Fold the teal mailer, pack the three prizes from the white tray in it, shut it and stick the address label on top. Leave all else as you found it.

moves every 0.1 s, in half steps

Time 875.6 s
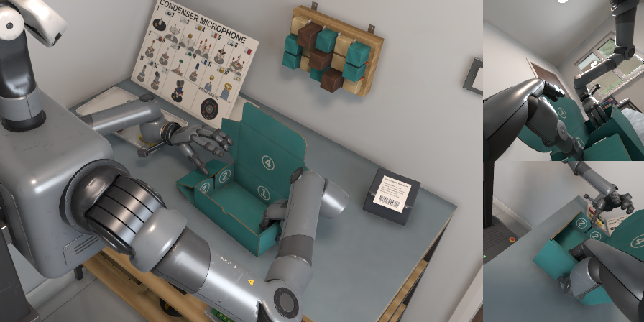C543 R540762462501600499423502563003t517541621i525562622m506560624r486559620e524702371 L498739504575542449466591524096t517510623i529396624m506393624r482393621e379726497

L512500487493502492500
R498510499 L504500495t501501500
hold
Lt500503499
Lt499503499
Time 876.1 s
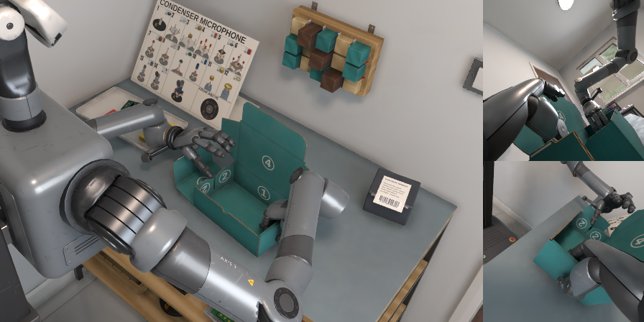C543 R540762462501600498423502563003t517541621i525562622m506560624r486559620e524702371 L499739502576538447469593522096t518510623i529396624m506393624r482393621e381727496

Lt499503499
hold
hold
L502482507504498505500e487490518
L500464513509498512500
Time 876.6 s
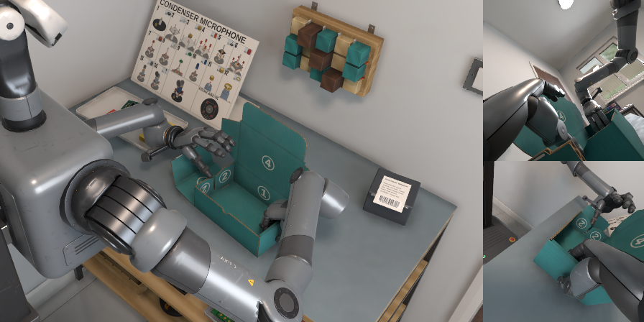C543 R540762462501600499423502563003t517541621i525562622m506560624r486559620e524702371 L499737503575539447467592522096t517513622i529396624m506393624r482393621e380726497

L489454522514498518500
L474456531514496521500
L461466545515496524500
L452482554516496525500
L449498557516498525500e454452540
